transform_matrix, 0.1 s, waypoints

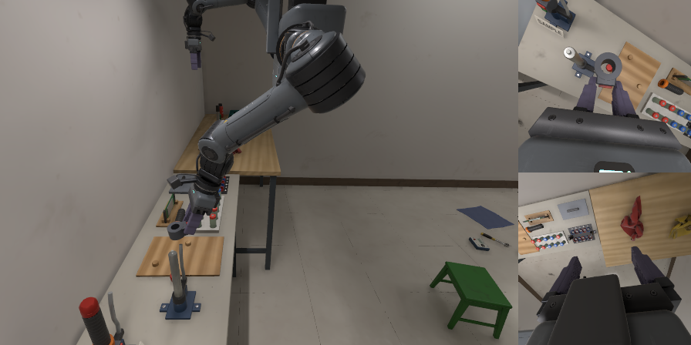R 448 -431 1351, 0 0 -100, 0 -100 0, 94. L 342 417 1018, 39 8 -92, 30 -95 5, 31. Base. Camera 184 1020 1487, -4 -89 -45, -100 3 3
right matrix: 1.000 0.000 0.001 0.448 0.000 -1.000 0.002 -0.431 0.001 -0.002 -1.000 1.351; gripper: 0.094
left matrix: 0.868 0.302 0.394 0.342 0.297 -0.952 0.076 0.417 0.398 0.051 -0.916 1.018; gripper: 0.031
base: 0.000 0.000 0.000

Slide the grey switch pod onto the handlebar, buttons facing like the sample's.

right matrix: 1.000 0.000 0.000 0.448 0.000 -1.000 0.000 -0.431 0.000 0.000 -1.000 1.351
left matrix: 0.870 0.031 0.492 0.335 0.031 -0.999 0.007 0.458 0.492 0.010 -0.870 1.029; gripper: 0.021
